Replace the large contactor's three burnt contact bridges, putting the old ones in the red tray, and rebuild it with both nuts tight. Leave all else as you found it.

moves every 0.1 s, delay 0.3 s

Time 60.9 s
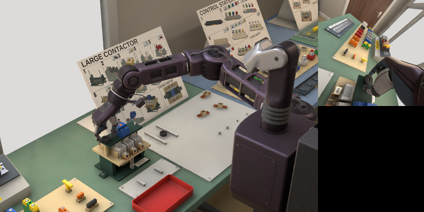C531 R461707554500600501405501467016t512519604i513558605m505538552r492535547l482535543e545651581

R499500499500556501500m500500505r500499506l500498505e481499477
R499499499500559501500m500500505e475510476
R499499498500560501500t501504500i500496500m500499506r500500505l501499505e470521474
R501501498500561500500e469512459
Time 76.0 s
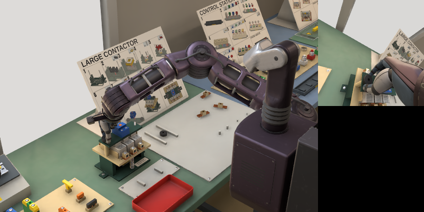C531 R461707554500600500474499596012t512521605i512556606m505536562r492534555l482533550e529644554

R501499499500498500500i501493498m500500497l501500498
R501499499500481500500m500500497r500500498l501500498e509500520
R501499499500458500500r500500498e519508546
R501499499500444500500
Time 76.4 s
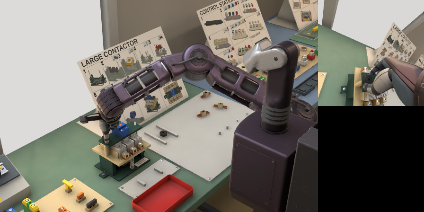C531 R461707554500600500478500598011t512523604i513555605m505536560r492534553l482533548e528644554

R501499499499440500500t499507499i501491498m500500497r500500498l500500498
R501499499500439500500t499509498i502490497r500500498
R500499499500440500500t499510498i502488497r500500498
R500499499499442500500t499511497i502486496m500501498r500501498l500501499
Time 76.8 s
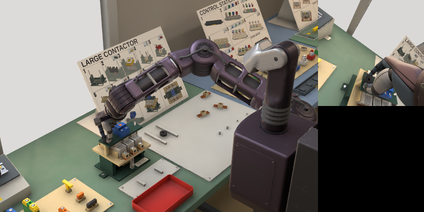C531 R461707554500600500429500570011t513523604i513555605m506536557r492534551l483533546e538647571

R500499499499445500500t499513497i502484495
R500499499499447500500t500514496i503483494l500501499e502531511
R500499499499448500500r500501499l500501499
R500499499499448500500
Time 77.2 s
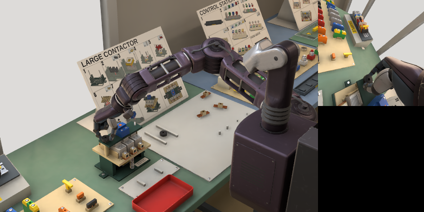C531 R461707554501600501400501497010t513524604i512555605m506537554r492534549l482533544e545657584

R500499499499446500500e474524478
R500499498500451500500t500511497i502487496e469508468
R500499498500486500500t500503499i501495499
R501499498501526500500t500499500i500501500e518484516
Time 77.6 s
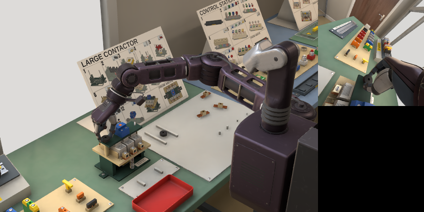C531 R461707554500600500427500432010t513524604i513555605m506538553r492535548l482535543e539669581

R502499499501550501500t500498500i499504500
R502499499500553501500e523458512
R500500498499552501500
R500500498500550501500t500498500i500501500e504446481
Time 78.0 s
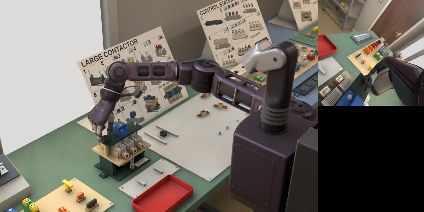C531 R461707554501600501429501429013t512522604i514557606m506538553r492535548l482535543e542663582

R500500498500549500500m500500501r500499501l500500501
R501499498500551500500m500499505r500498503e490473473
R500500499500554501500t500499500m500499506r500499505l500499504e484494478
R499499499500557501500m500499506l500499503e478504476
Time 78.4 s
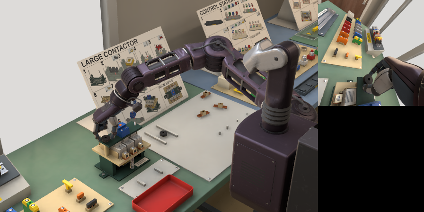C531 R461707554500600501401500484015t513521604i513559605m506538553r492535548l482535543e545648580

R499499499500559501500t500505500i499495500m500500505r500500505l500499506e472515475
R500500498500561500500
R501501498500556500500i500495500e472504454
R501501497500519499500t501502499e491497480
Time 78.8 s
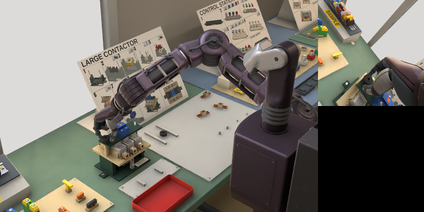C531 R461707555500600500422500562016t512519604i513560605m506536560r492534552l482534547e536644567

R500499497500475500500t502509498i501492498m500500499r500500499l501500499e512504524
R501500500499447499500t502514496i502485495m500500497r500500498l501500498
R501500500499441500500t502513497r500500497
R501499499500440500500t501512497i502488496m500500497l500500498
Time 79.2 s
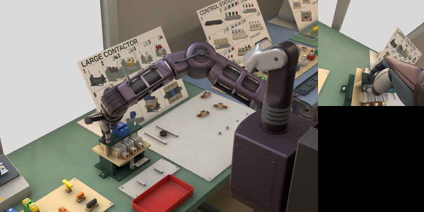C531 R461707554500600501459499591012t512522604i512557606m506536562r492533555l482533550e532645562

R501499498499440500500t500514496i502487496m500500497r500500498l500500498
R501499499499442500500t500515495i502485495r500500498l500500498
R500499499499445500500i503484495m500500497r500500498l500500498
R500499499500448500500r499500498e499531509
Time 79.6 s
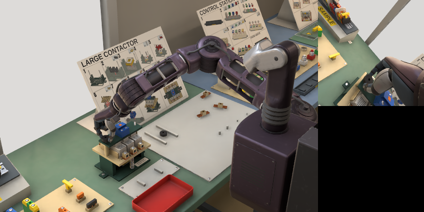C531 R461707554500600501406500533010t513523604i512556605m506537559r492533552l482533548e543651579

R500499499500448500500m500500497r499500498l500500498
R500499498500448501500
R500499499500446500500e473523476
R500499498500453500500t500510498i501488497m500501499r500501499l500500499e471506469
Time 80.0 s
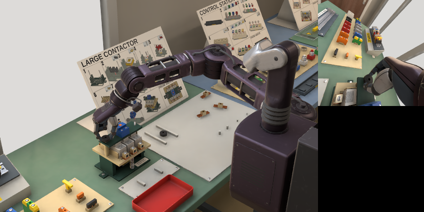C531 R461707554501600500409501460010t513524604i513556605m506537555r492533550l482533546e544663584

R500499498500490501500t500503499i500496499m500500501r500501500l501500500e494488493
R500499499501530501500t500499500i500502500r500500501l500500501
R502499500501551500500t500498499i500505500l500500501
R502499499500554500500t501501500i500501500e523459510
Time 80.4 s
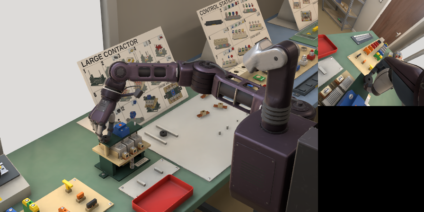C531 R461707554501600500451500413011t513523604i513555605m506537553r492534549l482533544e536667577

R500500498500552501500t500499500i500501500e513446492
R500500498500550501500t500499500i500501500
R500499498500550500500
R500499499500551500500m500500502r500500502l500500501e489470468
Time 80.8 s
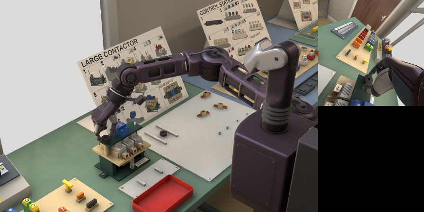C531 R461707554501600501408501460014t513521604i513559605m506537555r492533550l482533545e545652581

R500500499500552501500t500499500m500500505e485494478
R499500499500556501500t500499501e479514485
R499500499500559501500t500503501i500495500m499500506r500501504l501499504e473526484
R500499499500561500500
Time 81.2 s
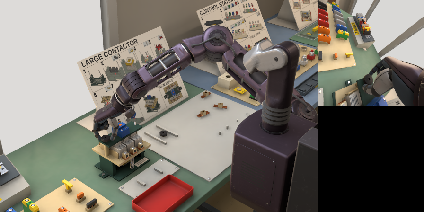C531 R461707554501600501404501528016t512520604i513560605m506536556r492533551l481533546e541639570

R501500498500556500500t501505500i500495500e472505456
R501500497500519500500t501502500i500497500e490498481
R500499497500475500500t502508498i500494498m500500499e512505524
R501500500499447499500t502513497i502486496m500500497r500500498l500500498
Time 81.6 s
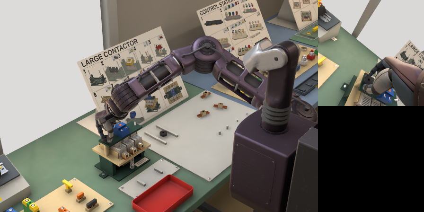C531 R461707555500600500453500588013t511521605i513556606m505536562r492534555l482532550e531645559

R502500501499441500500l501500498
R501499499500440500500t500513496i503486496m500500497r500500498
R501499499500439500500t498515495i502485495m500500497r500500498l501501498
R501499499499441500500t498515495i502483494r500500498
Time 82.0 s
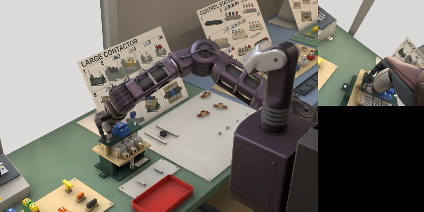C531 R461707554500600500427500568011t514523605i513555605m505536561r492534554l482532549e538647572

R500499499499445500500t499513496i502485495m500500497r500500498l500500498
R500499499499448500500t499514495i503483494r500500498l500500498e500531510
R500499499499449500500m500500497r500500498
R500499499499448500500r500500498l500500498
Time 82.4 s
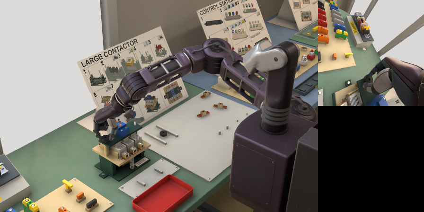C531 R461707554501600501400501494010t514524604i512556605m505536557r492534552l483533547e545657584

R500499499500445500500t498515496m500501498r500500498l500501498e471522475
R500499499500453501500t499511497i502488496l500500499e471505470
R500498499501491501500t499503499i500496499m500500501r500500501l500500501e496489494
R500498499501530500500t500499500i500502500
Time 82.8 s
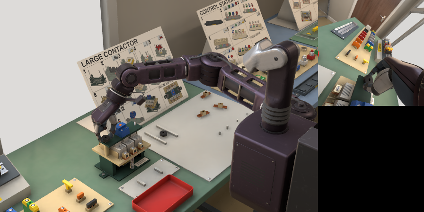C531 R461707554501600500429500430010t513524604i513555605m505537554r492534549l482533544e539669580

R502499500501551500500t500498500i500504500e529469523
R501499500500554501500t500501500i500501500
R500499498500552501500t501499500i500501500e513446492
R500500497500549501500
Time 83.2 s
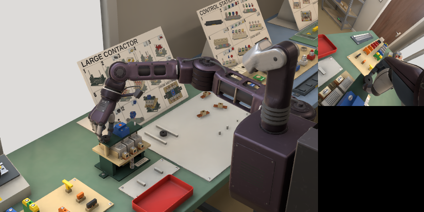C531 R461707554501600501435501424013t513521604i513556605m505537554r492534550l482533545e539665580

R501500498500549500500t500498500m500500501
R501500499500551500500m500500504r500500502l500499502e490469468
R500499499500553500500m500500505e485492477
R499499499500556501500i499500500e479513484
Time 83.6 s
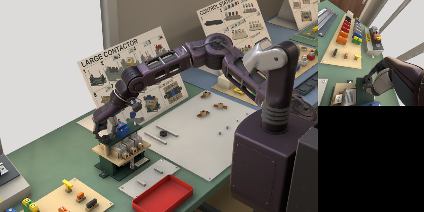C531 R461707554500600501400500493015t514520604i513559605m505537555r492534550l482533545e544641575

R499499499500559501500t499505500i499496500m500500504r500500504l500500504e473526484
R499500499500561501500
R501501498500559500500i500495500e471505453
R501500498500540500500t501500500i501495500e481493456
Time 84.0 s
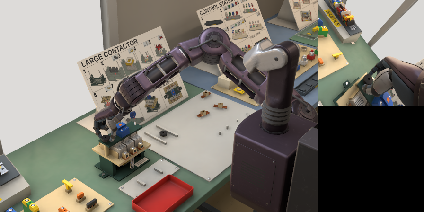C531 R461706554500600500421500562016t513520604i513559605m505537560r492534552l482532547e537643567

R500498498500519500500t502506499i501495499l501500499
Rt502512497i502489497m500500498r500500498l501500498
Rt502517495i502484494m500500497
Rr500500497l501500498
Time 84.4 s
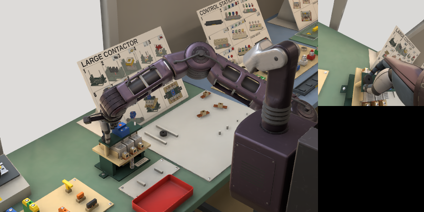C531 R461706554500600501473499596012t512522605i512556606m505536562r492534555l482532550e529644555

R501500499500489500500t501517495i502484495m500500497l501500498e505501513
R501500499500467500500i503484495r500500498e515507538
R501499499500449500500m500500497r500500498l500500498
R501499499500441500500i503483494r500500498l500500498e528512553
